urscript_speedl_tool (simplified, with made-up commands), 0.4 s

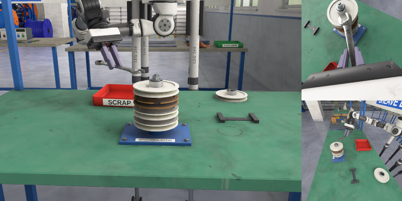R -115 167 911, 40 82 -42, -74 1 -68, 19. Base. Camera 358, 0 30 95, 100 1 0

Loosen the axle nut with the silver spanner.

speedl(in_tool([0.011, 0.010, 0.008, 0.00, -0.02, 0.02]), a=5)
rq_move(255)
set_base([0.000, 0.000, 0.000])
